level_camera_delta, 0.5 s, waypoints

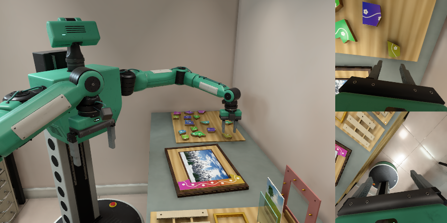R -214 345 605, -1 100 -1, -60 -1 -80, 110. L 337 568 1218, -1 100 0, 100 1 -1, 51. Base. Camera 638, -1 35 94, 100 1 0

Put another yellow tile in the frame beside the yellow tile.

R500500500501500499500 L505521531501472500500 B500500500
